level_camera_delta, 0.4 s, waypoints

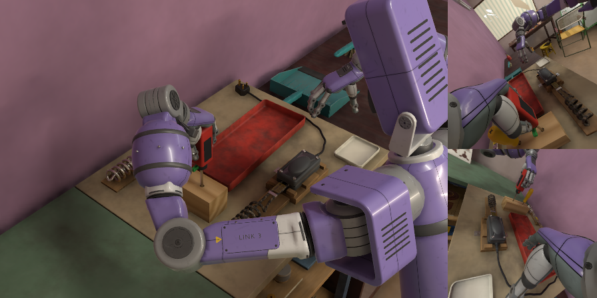R 320 943 1294, -1 100 0, -98 -1 -18, 96, tips 15 -12 123, 21 106 124, 4 106 125, -13 107 122. L -32 884 1053, 4 100 5, -60 6 -80, 35, tips 15 -24 124, 19 -74 125, 4 -75 126, -13 -66 121. Base. Camera 1926, 1 64 77, 100 -2 0

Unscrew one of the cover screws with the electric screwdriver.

R500500500t500500500i500500500m500500500r500500500 L506442502500497500485t507445467i501531488m501524492r500498501
